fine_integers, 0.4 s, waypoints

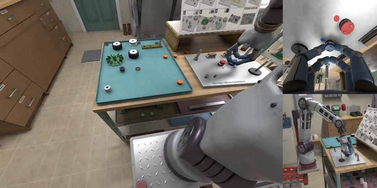R 653 -353 38, 15 -26 -95, 86 51 -1, 18, tips 18 -17 146, 18 17 146, -18 5 142, -18 -7 142. Base. Camera 318 179 317, 57 -9 -81, -16 -99 0
65282,-35341,3813,14190,24953,-2271,1824,1808,-1690,14627,1842,1734,14592,-1842,493,14211,-1842,-687,14226,0,0,0

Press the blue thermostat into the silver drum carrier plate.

65294,-35337,4325,14171,24923,-2278,2912,1815,-2423,14571,1842,2433,14536,-1842,1151,14265,-1842,-1363,14284,1,3,2
